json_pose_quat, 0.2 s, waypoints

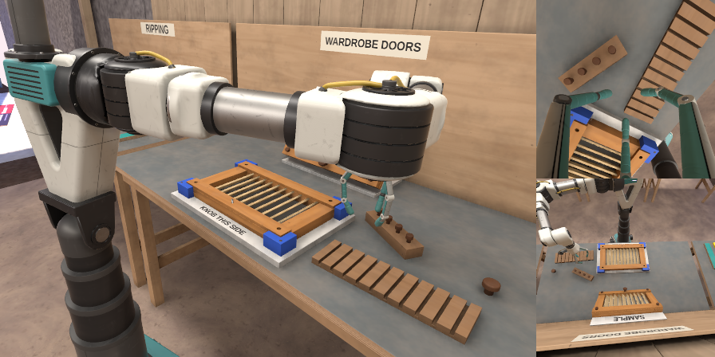R 414 -509 113, 0 0 -100, -97 25 0, 66, tips 0 -36 199, 34 20 200, -37 21 200. Base. Camera -345 -696 549, 77 48 -42, 53 -85 0
{"arm": {"position": [0.414, -0.509, 0.113], "rotation": [0.001, 0.612, -0.791, -0.001], "gripper": 0.066, "thumb": [0.000, -0.036, 0.199], "index": [0.034, 0.020, 0.200], "middle": [-0.037, 0.021, 0.200]}, "base": [0.000, 0.000, 0.000]}

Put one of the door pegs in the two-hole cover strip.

{"arm": {"position": [0.416, -0.509, 0.112], "rotation": [0.002, 0.624, -0.782, -0.001], "gripper": 0.063, "thumb": [0.000, -0.033, 0.199], "index": [0.031, 0.018, 0.200], "middle": [-0.033, 0.020, 0.200]}}
